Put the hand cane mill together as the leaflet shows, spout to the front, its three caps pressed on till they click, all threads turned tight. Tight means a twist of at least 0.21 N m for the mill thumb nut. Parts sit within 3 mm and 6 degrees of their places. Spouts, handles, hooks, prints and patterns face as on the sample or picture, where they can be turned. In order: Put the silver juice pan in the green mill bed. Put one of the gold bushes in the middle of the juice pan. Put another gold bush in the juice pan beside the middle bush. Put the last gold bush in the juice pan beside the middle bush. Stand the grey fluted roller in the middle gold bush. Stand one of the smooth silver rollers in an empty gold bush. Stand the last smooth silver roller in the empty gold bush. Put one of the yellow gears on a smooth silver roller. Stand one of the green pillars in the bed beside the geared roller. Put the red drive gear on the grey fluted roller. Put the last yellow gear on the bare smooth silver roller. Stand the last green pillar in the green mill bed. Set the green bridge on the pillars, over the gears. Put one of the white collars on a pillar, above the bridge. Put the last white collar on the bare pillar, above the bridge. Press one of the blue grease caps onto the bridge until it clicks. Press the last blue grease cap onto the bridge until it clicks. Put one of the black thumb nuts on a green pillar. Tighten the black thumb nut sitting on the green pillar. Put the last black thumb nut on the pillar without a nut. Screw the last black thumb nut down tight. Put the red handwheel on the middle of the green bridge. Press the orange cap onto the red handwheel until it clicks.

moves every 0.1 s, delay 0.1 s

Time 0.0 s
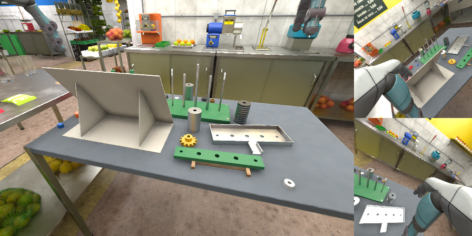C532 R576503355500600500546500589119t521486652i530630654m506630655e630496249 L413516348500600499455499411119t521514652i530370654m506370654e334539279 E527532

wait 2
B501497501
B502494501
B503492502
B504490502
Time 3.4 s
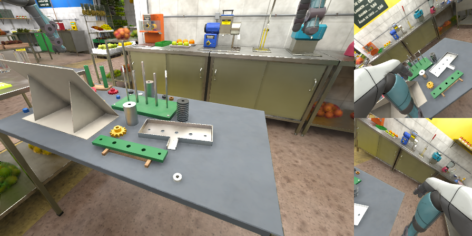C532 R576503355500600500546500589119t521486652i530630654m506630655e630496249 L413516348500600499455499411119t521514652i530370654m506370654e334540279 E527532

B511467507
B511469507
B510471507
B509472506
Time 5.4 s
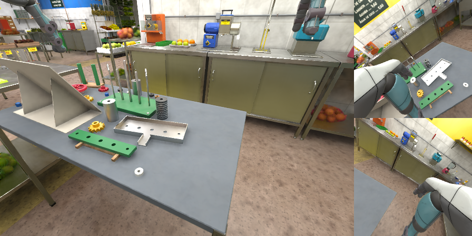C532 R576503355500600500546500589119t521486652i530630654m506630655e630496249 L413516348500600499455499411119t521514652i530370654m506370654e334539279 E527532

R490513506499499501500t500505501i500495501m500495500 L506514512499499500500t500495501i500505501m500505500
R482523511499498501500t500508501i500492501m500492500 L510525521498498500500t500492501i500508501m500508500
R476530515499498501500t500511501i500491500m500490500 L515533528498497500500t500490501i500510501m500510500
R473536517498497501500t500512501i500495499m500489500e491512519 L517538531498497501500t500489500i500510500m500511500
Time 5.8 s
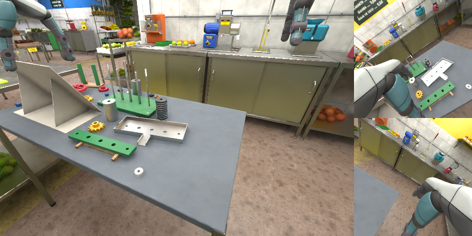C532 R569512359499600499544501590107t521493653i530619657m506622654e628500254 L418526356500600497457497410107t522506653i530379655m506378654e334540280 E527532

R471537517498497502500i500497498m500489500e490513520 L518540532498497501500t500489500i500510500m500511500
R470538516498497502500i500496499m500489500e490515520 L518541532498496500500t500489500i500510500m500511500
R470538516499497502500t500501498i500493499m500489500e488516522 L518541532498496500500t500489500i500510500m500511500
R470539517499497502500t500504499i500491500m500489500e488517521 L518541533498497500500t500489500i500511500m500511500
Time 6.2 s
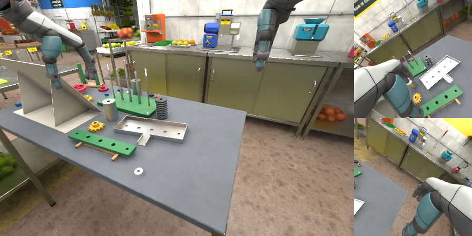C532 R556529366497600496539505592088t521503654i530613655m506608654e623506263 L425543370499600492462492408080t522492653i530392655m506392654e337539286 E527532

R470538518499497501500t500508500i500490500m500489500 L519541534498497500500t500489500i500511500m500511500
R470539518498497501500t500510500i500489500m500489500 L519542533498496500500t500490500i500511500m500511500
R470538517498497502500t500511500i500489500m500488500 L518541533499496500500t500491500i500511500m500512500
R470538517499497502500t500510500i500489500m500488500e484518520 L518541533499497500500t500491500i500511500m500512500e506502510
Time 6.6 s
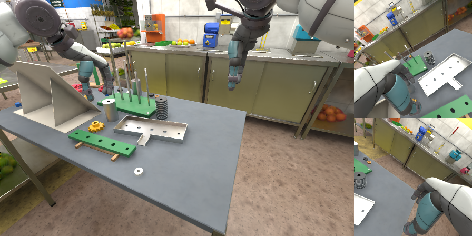C532 R542545374495600492535509593064t521513654i530599655m506594655e616514273 L433561384499599488467488406053t522480653i530406655m506406654e342539295 E527532

R471538517499497502500t500510500i500489500m500489500e483516519 L518541533498497500500t500491500i500511500m500511500e515502524
R470538517499497502500t500510500i500489500m500489500 L519540533498496500500t500491500i500511500m500511500e517502527
R470539518498497502500t500510500i500489500m500489500 L519541533498496500500t500490500i500511500m500511500e518502526
R470538518498497501500t500510500i500489500m500495500 L517538532499497500500t500490500i500507500m500505500e517500523
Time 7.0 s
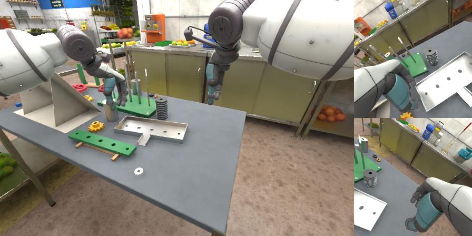C532 R529562381493599489530512595038t521525654i530586655m506580655e608521282 L441579398500599484472484405029t522469653i530419655m506420655e349540306 E527532

R470538517499498501500t500511500i500494500m500495500 L515535528499497500500t500494500i500502500e517500521
R470538516499498502500t500512500i500494500m500498500 L512525521t500493498i500508498m500504499e513497516
R471537516499497502500t500504499i500496499m500497499 L508516514500499500500t499500500i500502500m500502500e509498510
R472536515499497501500t501514496i500487497m500494498 L504507507t500498500i500501500m500502500
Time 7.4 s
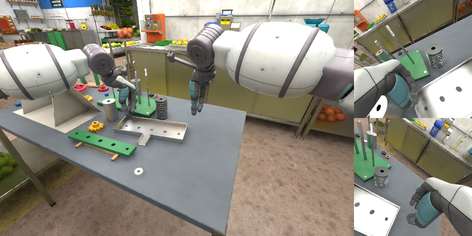C532 R516579388491599486526516595019t521537654i530577655m506576655e597530290 L446590407500598481474482405015t522461652i530427654m506424654e356539313 E527532

R475531514499497501500t500502500i500498500m499500500 Lt501492498i500504498m500502499
R481524510t500504499i500499500m500499500 Lt502479493i500513495m500507497
R488514507t501513497i500494498m500497499 Lt500500501i500498500m499500500
R495507503t500499501i500503501m500502501 Lt500499500i500500501m500501500
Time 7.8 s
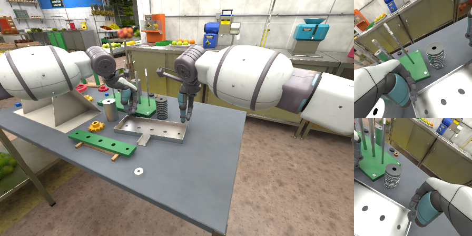C532 R508590393491598484523518596008t522544652i530572653m506573654e589537294 L446591407500598482475482405000t523450650i530432652m506428653e356539313 E527532

R499502501 Lt499510504i500492503m500496502
Rm500504501
hold
hold
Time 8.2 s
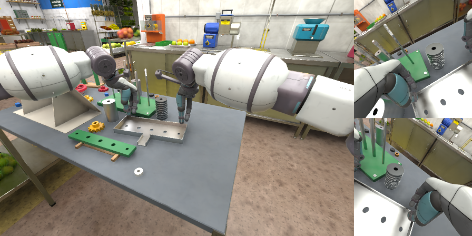C532 R507590394491598485524517596015t521541653i530576655m506576654e589537295 L446591407500598482475482405014t521459653i530425655m506425654e356539313 E527532

Lt500501500
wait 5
R501504500500499501500 L500505499500499499500
R501508499 L500510498
R501509499499499500500 L499512499500499500500
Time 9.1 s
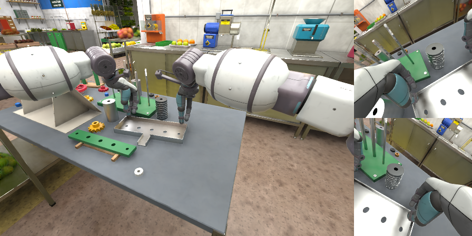C532 R508591394490598485523517596015t521541653i530576655m506576654e589538294 L446592407501598482475483405014t521460653i530425655m506425654e355539313 E527532

R501509500 L499511500
R500508500 L500509500
R500508500e500501500 L500508500
R500507500 L500505500
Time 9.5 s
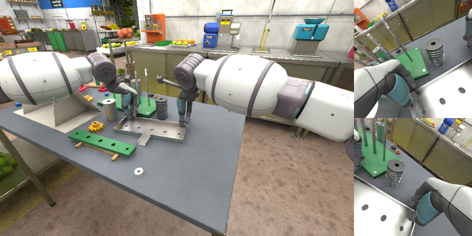C532 R508595393491598484522518596015t521541653i530576655m506576654e589540294 L446597407501598482476483404014t521460653i530425655m506426654e355540313 E527532

R500506501 Lm500497501
R500505501
Lm500496501
Lm500495502
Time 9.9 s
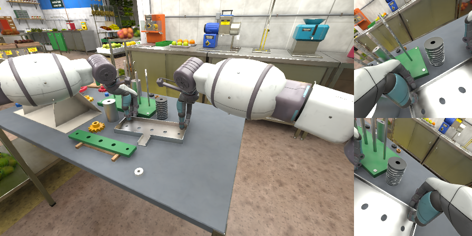C532 R508597393491598484522518596015t521541653i530576655m506576654e589541295 L446597407501598483476483404013t521460653i530425655m506427654e355540313 E527532

Lm500494502
Rt500503500i500497500m500498500 Lt500498500i500502500m500498501
Rt500506500i500494500m500495500 Lt500494500i500506500m500503501
R501501500i500494500 L500503501m500504501
R500502500t500505500i500493500m500495500 Lt500495500i500506500m500504501
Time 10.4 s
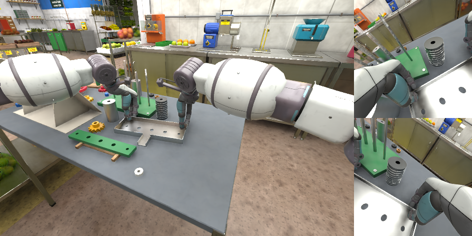C532 R508597393491598484522518596006t522545653i530571655m506572654e589541294 L446598407501598482476483404006t522455653i530429655m506429655e355540313 E527532

R500502500t500505500i500493500m500495500 Lt500495500i500506500m500505500
Rt500505500i500498499m500495500 Lt500497499i500503499m500501499
R500502500t500500499m500495500 L500501500t502484494i500510495m500505497
Rt501515495i500489496m500497498 Lt503471487i499518491m500509495
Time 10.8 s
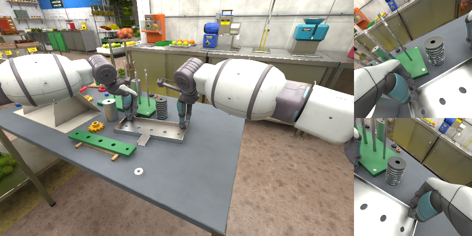C532 R508597393491598484522518596001t522547654i530568655m506567655e589541295 L446598407501598482476483404000t522453653i530433655m506432654e355540313 E527532

Rt503528488i499479492m501493496 Lt505464483i499523489m501512494
Rt505539481i499473488m501490493 Lt504466483
Lt505466484i500523489m501512494
Rm501490495
Rt505537482
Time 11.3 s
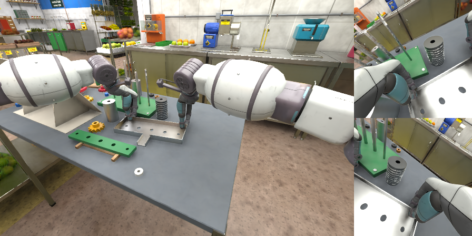C532 R508598393491598484522518596000t521549653i529566655m506566654e589541294 L446598407501598482476483404000t521451652i527433654m506432654e355540313 E527532

hold
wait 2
R500494500 L499492501
R501484500 L500483500
R503470497 L502470498
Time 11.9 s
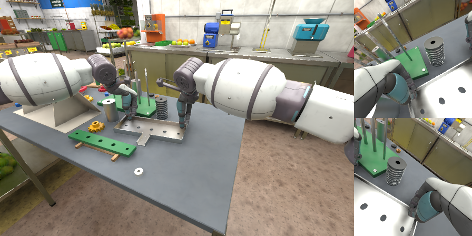C532 R508595393491598484522518596000t522548653i529566655m507567654e589540294 L446595407501598482476483405000t521451653i527433654m506432654e355539312 E527532

R506460492499501500500e506477496 L505460496499501500500
R511455486498503501500e511474493 L511454492498503501500
R516455481498504501500e516476490 L516454489498504501500
R519456478497504500500e517476488 L520455488498504501500
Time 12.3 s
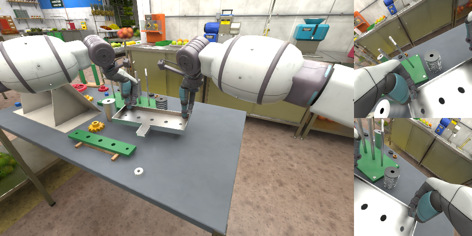C532 R511578388489598484526518595000t522548653i529566655m507567654e594530291 L451578404500598481472482406000t521451653i527433654m506433654e357536315 E527532

R519456477497504500500e516477488 L520455488497504501500
R518455477497504501500e516477487 L519455487497504501500
R518456477496504501500e514476487 L519456487497504501500
R518455477496504501500e511475488 L519455487497505501500
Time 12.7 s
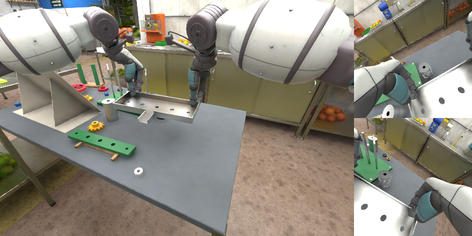C532 R519560378487597482532522592000t522548653i529566655m507566654e601520286 L459560398498598478466479408000t521451653i527433654m506432654e363530319 E527532

R518455477497504500500e511477487 L519455487497505501500t504465483e519486515
R518455477497504500500e510477487 L520455487497504501500e512494510
R517456478496504501500e509477487 L519456488497504502500e521483514
R516459479496504501500 L518458489497504502500
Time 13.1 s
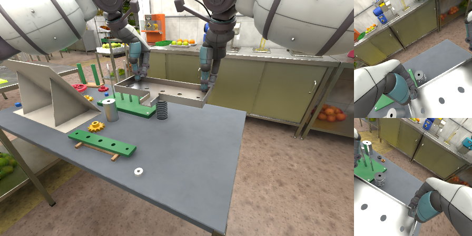C532 R526541369485597480538525589000t522548653i529566655m507566654e607511280 L467542393495597475460475412000t521451653i527433654m506433654e370524325 E527532

R515462481497504501500 L516462489498504501500
R511472485 L512472492498503501500
R507481490498501500500 L507480495
R504490495
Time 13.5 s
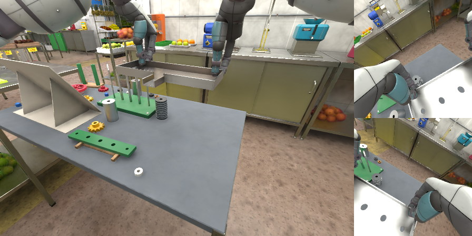C532 R530530363483596479541527587000t522548653i529566655m507566654e609506276 L473530389493596474457473414000t521451653i527433654m506433654e376518328 E527532

L499496500
hold
R501499499499500500500
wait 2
L499499501 B500499500
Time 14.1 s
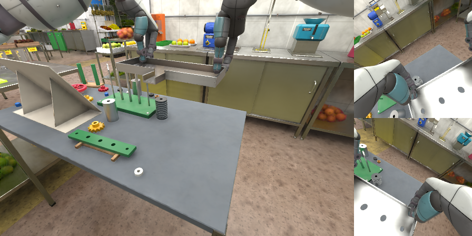C532 R530529363483596478541527587000t522548653i529566655m507566654e609505276 L473529389493596473457473414000t521451653i527433654m506433654e376518328 E527532

B500496500
B500492500
R502498498 B499487499
B499482499
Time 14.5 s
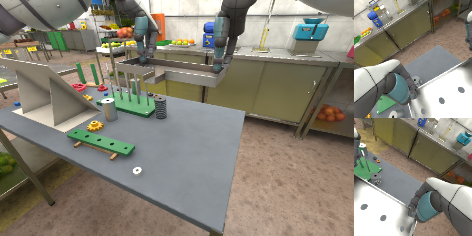C532 R530529363483596478541527587000t522548653i529566655m507566654e609505276 L473529389493596473457473414000t521451653i527433654m506433654e377517328 E527532

B499478499
B500475499
B499472499
B499469499
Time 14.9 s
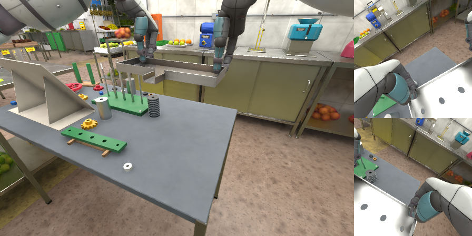C532 R530529363483596478541527587000t522548653i529566655m507566654e609505276 L473529389493596473457473414000t521451653i527433654m506433654e376517328 E527532

B499466499
B499464498
B499463498
B499463498
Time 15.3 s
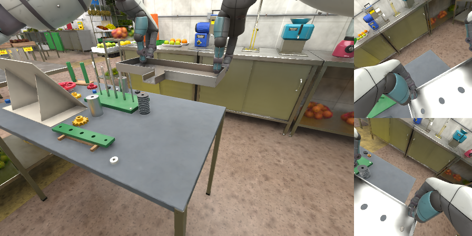C532 R530529363483596478541527587000t522548653i529566655m507566654e609505276 L473529389493596473457473414000t521451653i527433654m506433654e376518328 E527532

B499463499
Lt503465483i501523489 B499463499
B499464499
L499498500 B499465498
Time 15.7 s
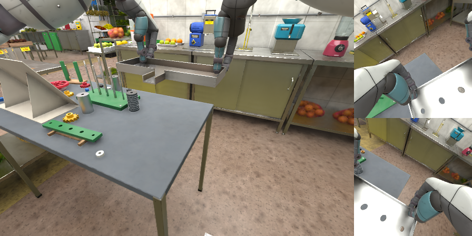C532 R530529363483596478541527587000t522548653i529566655m507566654e609505276 L473529389493596473457473414000t522451653i532434654m506433654e376518328 E527532

Li497521490 B499467498
B499470499
Li496519491 B499473499
R498498500 L498497500 B499477499
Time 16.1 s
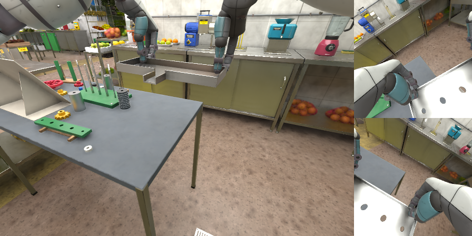C532 R531529363483596478541527587000t522548653i529566655m507566654e609505276 L473529389493596474457473414000t523452653i535434654m506433654e376517328 E527532

B499480499
B500484499
B500489500
R500499500498500500500 B500493500
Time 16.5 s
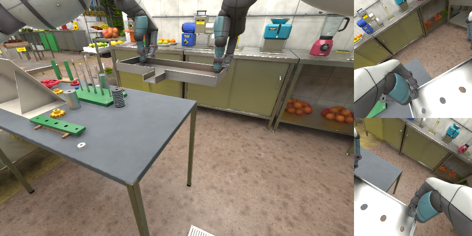C532 R530528363483596478541527587000t522548653i529566655m507566654e608505276 L473528389493596474457473414000t523452653i535434654m506433654e376517328 E527532

hold
R499499500 B502498501
B505497503
B509494506
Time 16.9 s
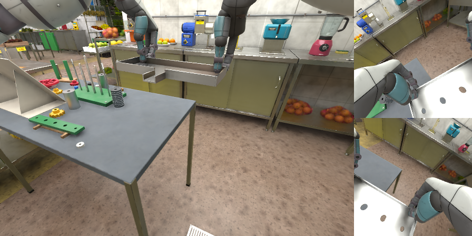C532 R530528363483596477542528587000t522548653i529566655m507566654e609505276 L473528389493596474457473414000t523452653i535434654m506433654e377517328 E527532

B513490508
Rt506538481 B517487511
Li494520491 B521485513
B524483515
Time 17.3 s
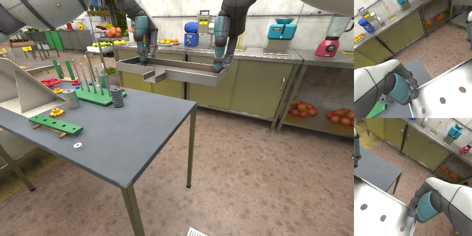C532 R531528363483596477542528587000t522548653i529566655m507566654e609505276 L473528389493596474457473414000t523451653i534434654m506433654e376517328 E527532

B527481517
Li496521490 B531479519
B534477521
B537475522
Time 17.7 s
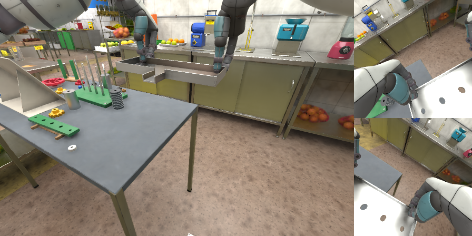C532 R530528363483596477541528587000t522548653i529566655m507566654e609505276 L473528389493596474457473414000t521451653i526434654m506433654e377517328 E527532

Lt504465483i502523489 B539473524
B542471526
B545469528
Lt502465483i498521490 B547468529
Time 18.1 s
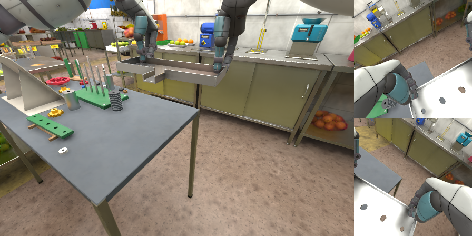C532 R530528363483596477542528587000t522548653i529566655m507566654e609505276 L473528389493596474457473414000t523452653i532434654m506433654e376517328 E527532

B549467530
B551466531
L499499501i502523489 B553465532
B554464533
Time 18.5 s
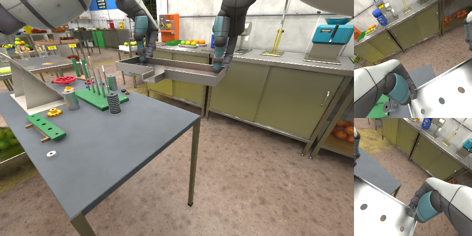C532 R530528363483596477541528587000t522548653i529566655m507566654e608505276 L473528389493596474457473414000t521451653i526434654m506433654e376517328 E527532

B555463534
B555462535
B556462535
B557462535
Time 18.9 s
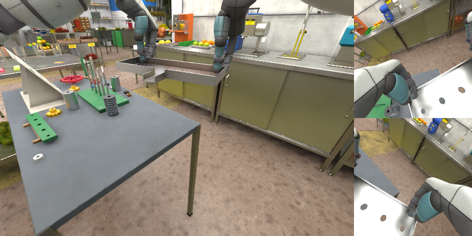C532 R530528363483596477542528587000t522548653i529566655m507566654e608505276 L473528389493596473457473414000t522451653i529434654m506433654e376517328 E527532

B557462535
B557462535
B556462534
B555462534
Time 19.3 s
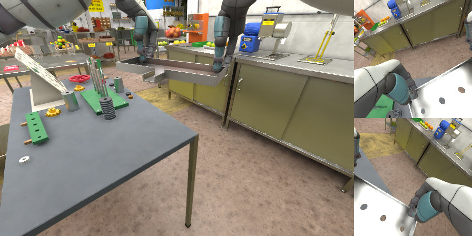C532 R530529363483596477542528586000t522548653i529566655m507566654e608505276 L473529389493596473457473414000t522451653i529434654m506433654e376517328 E527532

B555463533
B554464533
B552465532
B550466531
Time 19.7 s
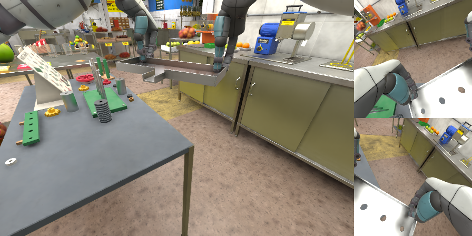C532 R530529363483596477542528586000t522548653i529566655m507566654e608505276 L473529389493596473457473414000t522451653i529434654m506433654e376517328 E527532

B548467530
B546468529
B544470527
B542472525
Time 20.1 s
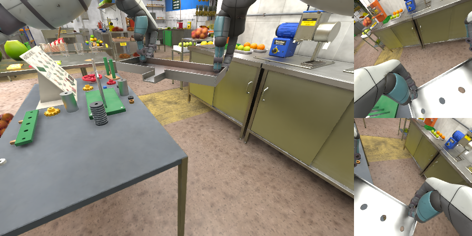C532 R530528363483596477542528586000t522548653i529566655m507566654e608505276 L473528389493596473457473414000t522451653i529434654m506433654e376517328 E527532

Lt502465483i500522490m501511495 B539474524
B535475522
B532477520
B529480518
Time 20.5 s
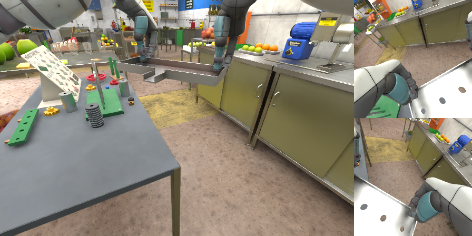C532 R530529363483596477542528586000t522548653i529566655m507566654e608505276 L473529389493596473457473414000t523452653i531434654m507433654e376517328 E527532

B526482516
B523484514
B520486512
B516489510
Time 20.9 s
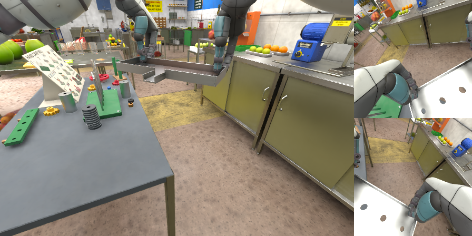C532 R530529363483596477542528586000t522548653i529566655m507566654e608505276 L473529389493596473457473414000t523452653i531434654m507433654e376517328 E527532

L499498499 B512492508
B508494505
B504497503
hold
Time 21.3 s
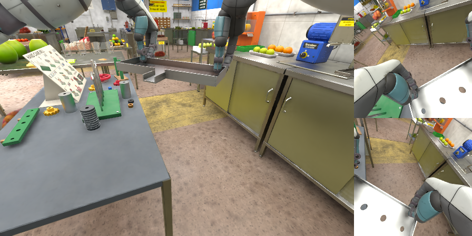C532 R530529363483596477542528586000t522548653i529566655m507566654e608505276 L473529389493596473457473414000t523452653i531434654m507433654e376517328 E527532

hold
hold
hold
hold
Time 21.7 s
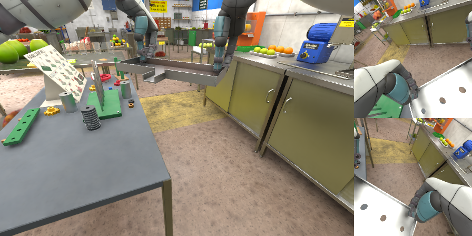C532 R530528363483596477542528586000t522548653i529566655m507566654e609505276 L473529389493596473457473414000t523452653i531434654m507433654e376517328 E527532

L500498500500500500500
B501499501
B502497503
L500499500 B504495506
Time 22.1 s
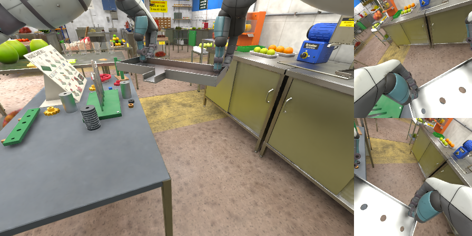C532 R530528363483596477542528586000t522548653i529566655m507566654e609505276 L473528389493596474457474414000t523452653i531434654m507433654e377517328 E527532

B506492508
B508489510
Ri499475488m499491495 B509487512
B511485514
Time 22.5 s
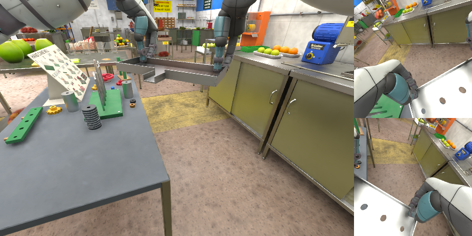C532 R531529363483596477542528586000t522548653i530566655m506566654e609505276 L473529389493596474457474414000t523452653i531434654m507433654e376517328 E527532

B513483516
R500499500i498477489m501493496 B514481519
B516479521
B518477523
